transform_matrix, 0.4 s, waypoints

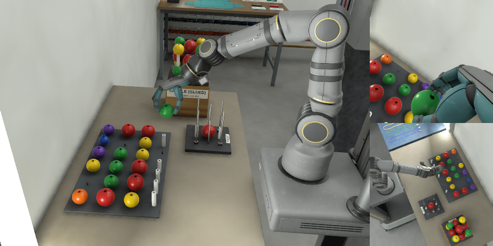R 478 -79 239, 8 18 -98, 100 -5 8, 37, tips 13 15 104, 18 64 105, 3 65 105. Base. Camera 396 811 747, 3 -85 -53, -100 -6 4
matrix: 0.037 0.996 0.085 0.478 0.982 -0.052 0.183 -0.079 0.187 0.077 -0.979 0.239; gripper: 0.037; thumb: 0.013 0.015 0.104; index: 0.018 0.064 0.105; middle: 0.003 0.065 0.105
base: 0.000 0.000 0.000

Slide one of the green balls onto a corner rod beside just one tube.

matrix: 0.152 0.953 0.263 0.339 0.920 -0.233 0.314 -0.181 0.360 0.194 -0.912 0.229; gripper: 0.023; thumb: 0.014 0.032 0.101; index: 0.017 0.053 0.103; middle: 0.004 0.058 0.103
